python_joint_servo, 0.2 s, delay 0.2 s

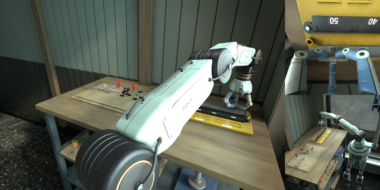R joints 110 67 34 12 80 -82, -255 -676 41, 1 -4 -100, 87 -49 3, 22, tips 0 -19 132, 15 7 132, -18 10 132. Torso joints 166. Base. Camera -182 171 414, 43 -81 -40, -88 -47 0
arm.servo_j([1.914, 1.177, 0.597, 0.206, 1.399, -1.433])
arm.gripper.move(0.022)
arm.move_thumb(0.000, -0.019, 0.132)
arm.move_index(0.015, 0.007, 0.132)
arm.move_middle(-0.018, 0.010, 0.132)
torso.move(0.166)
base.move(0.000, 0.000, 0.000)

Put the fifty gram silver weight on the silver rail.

arm.servo_j([1.912, 1.126, 0.745, 0.213, 1.271, -1.447])
arm.gripper.move(0.007)
arm.move_thumb(0.000, -0.018, 0.131)
arm.move_index(0.012, 0.007, 0.131)
arm.move_middle(-0.014, 0.009, 0.131)
